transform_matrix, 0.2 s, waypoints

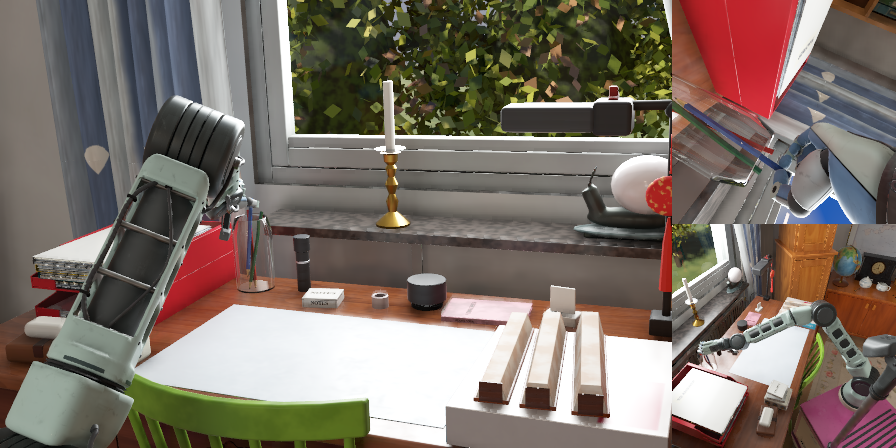R 737 675 180, 86 40 -32, -41 91 2, 0, tips 15 31 90, 16 45 91, 6 37 54, -8 35 48, -18 34 44. Camera 291 -996 564, 34 91 -25, 93 -36 -5
matrix: -0.301 -0.411 0.860 0.737 -0.116 0.911 0.395 0.675 -0.947 0.019 -0.322 0.180; gripper: 0.000; thumb: 0.015 0.031 0.090; index: 0.016 0.045 0.091; middle: 0.006 0.037 0.054; ring: -0.008 0.035 0.048; little: -0.018 0.034 0.044

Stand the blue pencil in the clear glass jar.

matrix: -0.302 -0.411 0.860 0.736 -0.118 0.911 0.394 0.674 -0.946 0.017 -0.324 0.161; thumb: 0.015 0.034 0.088; index: 0.017 0.042 0.089
